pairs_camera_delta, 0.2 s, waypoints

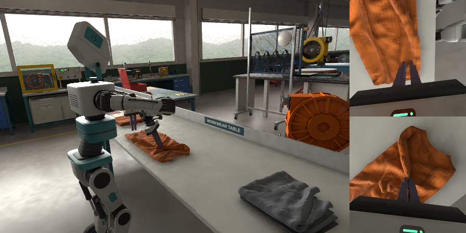R -99 198 1516, 36 88 32, -28 42 -86, 4. L -329 100 1785, 4 96 27, -83 18 -52, 13. Base. Camera 1417, -5 -97 -25

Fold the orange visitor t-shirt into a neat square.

R: position x=-2 y=+10 z=-4 rotation rx=+0.0 ry=-1.2 rz=+0.7 grip=-4 | L: position x=+0 y=+0 z=+0 | base forward=+0 left=+0 turn_left=+0.0
